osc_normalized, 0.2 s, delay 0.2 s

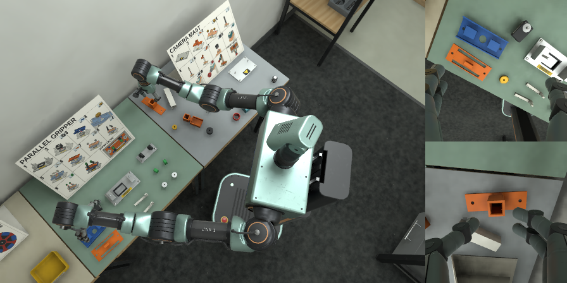R 657 -304 103, 0 0 -100, 93 -37 0, 43, tips 0 -31 145, 12 29 147, -12 29 147. L 694 319 187, 0 0 -100, 0 -100 0, 126, tips 0 75 145, 12 -74 147, -12 -74 147. Base. Camera 241 320 1434, 5 -33 -94, -97 -23 3

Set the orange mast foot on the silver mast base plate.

[0.003, 0.000, -0.052, 0.000, 0.000, 0.000, 0.32, 0.000, 0.000, 0.000, 0.000, 0.000, 0.000, 0.000, 0.000, 0.000, 0.000, 0.000, 0.000, 0.000, 0.000, 0.000, -1.00, 0.000, 0.000, 0.000, 0.000, 0.000, 0.000, 0.000, 0.000, 0.000, 0.000, 0.000, 0.000]
